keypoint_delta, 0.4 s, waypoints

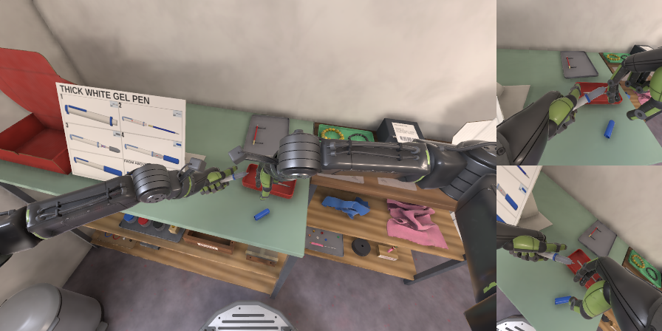R 38 454 309, -15 98 -16, -2 16 99, 28, tips 15 25 124, 24 68 125, 6 69 125, -10 41 66, -21 39 59. L -50 495 317, 62 76 -17, -11 -14 -98, 0, tips 54 -100 78, 23 -46 56, 6 -44 53, -12 -42 47, -29 -42 44. Base. Head 0 49. Camera 570, 0 76 66, 100 0 0

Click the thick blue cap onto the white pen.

R490535480549511534516499519t500499500i500500500m500500500r500500499l501500500 L500500500t500500500i500499499m500498500r500499499l500499499 B500500500 E500500
